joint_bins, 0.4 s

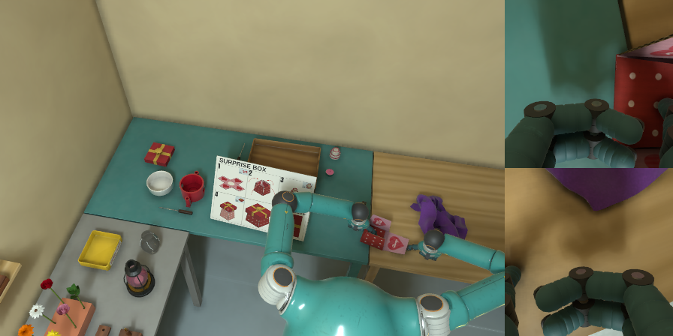R joints 91 86 -86 124 -118 70 -6, 468 -327 23, 26 -18 -95, -28 -96 10, 36, tips 0 -74 146, 12 -22 98, -12 -22 98. L joints 107 33 -88 91 -111 66 -17, 542 -44 20, 30 -13 -95, -26 -97 5, 37, tips 0 75 145, 12 22 98, -12 22 98. Torso joints 403. Base. Camera -477 182 1647, 60 14 -79, 21 -98 -1

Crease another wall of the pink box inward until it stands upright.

128 128 128 128 128 128 128 74 128 128 128 128 128 128 128 128 128 131 133 130 133 131 131 127 74 128 128 128 128 128 128 128 128 128 128 128 128 128
